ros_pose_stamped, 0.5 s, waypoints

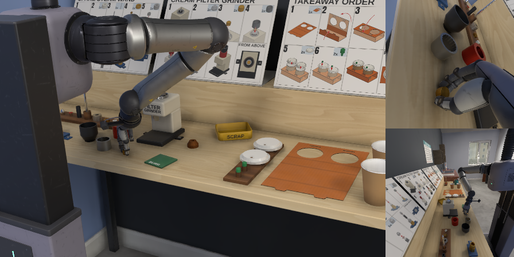R 303 9 13, 0 0 -100, 65 76 0, 14, tips 13 24 105, 20 51 106, 5 51 105, -8 34 56. Base. Camera -827 -889 603, 81 47 -35, 49 -87 -5
pose: {position: {x: 0.3033, y: 0.0092, z: 0.0132}, orientation: {x: 0.347, y: 0.938, z: 0.000, w: 0.001}}
gripper: {position: 0.0141}
thumb: {thumb_x: 0.0125, thumb_y: 0.0241, thumb_z: 0.1046}
index: {index_x: 0.0202, index_y: 0.0506, index_z: 0.1058}
middle: {middle_x: 0.0055, middle_y: 0.0511, middle_z: 0.1055}
ring: {ring_x: -0.0082, ring_y: 0.0338, ring_z: 0.0560}
base: {forward: 0.0000, left: 0.0000, turn_left: 0.000}

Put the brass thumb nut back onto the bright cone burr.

pose: {position: {x: 0.3044, y: 0.0093, z: 0.0299}, orientation: {x: 0.352, y: 0.936, z: 0.000, w: 0.000}}
gripper: {position: 0.0000}
thumb: {thumb_x: 0.0140, thumb_y: 0.0367, thumb_z: 0.1005}
index: {index_x: 0.0189, index_y: 0.0435, index_z: 0.1031}
middle: {middle_x: 0.0045, middle_y: 0.0464, middle_z: 0.1028}
ring: {ring_x: -0.0082, ring_y: 0.0338, ring_z: 0.0530}
base: {forward: 0.0000, left: 0.0001, turn_left: 0.000}
